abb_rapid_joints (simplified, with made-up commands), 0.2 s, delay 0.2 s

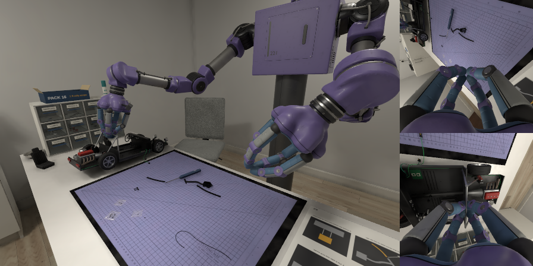R joints 40 25 61 50 -103 62, 747 -531 144, 30 -8 -95, 70 -66 27, 0, tips 0 -9 180, 7 -1 179, -2 9 179, -10 0 180. L joints 27 4 83 82 -115 20, 681 119 171, 21 -64 -74, -83 28 -47, 8, tips 0 14 179, 13 0 179, 0 -14 178, -13 0 179. Camera 1080 288 390, -72 -62 -31, -65 76 -3
T_ROB_R: MoveAbsJ [40.3,24.9,60.7,50.3,-102.7,61.9], v10, fine, tool0;
T_ROB_R: g_MoveTo 0.0;
T_ROB_R: Set_thumb [0.0,-9.1,179.6];
T_ROB_R: Set_index [7.0,-1.3,179.0];
T_ROB_R: Set_middle [-2.4,8.6,179.5];
T_ROB_R: Set_ring [-9.8,0.5,179.6];
T_ROB_L: MoveAbsJ [27.5,3.9,82.9,81.8,-115.4,19.5], v10, fine, tool0;
T_ROB_L: g_MoveTo 8.0;
T_ROB_L: Set_thumb [0.0,13.9,178.8];
T_ROB_L: Set_index [13.4,0.2,178.8];
T_ROB_L: Set_middle [0.0,-13.8,178.5];
T_ROB_L: Set_ring [-13.3,0.2,178.8];

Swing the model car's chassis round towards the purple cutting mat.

T_ROB_R: MoveAbsJ [40.6,24.0,61.6,50.9,-102.7,59.2], v80, fine, tool0;
T_ROB_R: Set_thumb [0.0,16.3,162.7];
T_ROB_R: Set_index [-26.9,-0.2,153.4];
T_ROB_R: Set_middle [0.3,-26.0,153.8];
T_ROB_R: Set_ring [25.2,0.0,153.9];
T_ROB_L: MoveAbsJ [27.4,4.0,83.1,82.0,-115.4,19.6], v10, fine, tool0;
T_ROB_L: g_MoveTo 8.1;
T_ROB_L: Set_thumb [0.0,13.9,179.4];
T_ROB_L: Set_index [13.3,0.3,178.9];
T_ROB_L: Set_middle [0.0,-14.0,178.6];
T_ROB_L: Set_ring [-13.3,0.3,178.9];
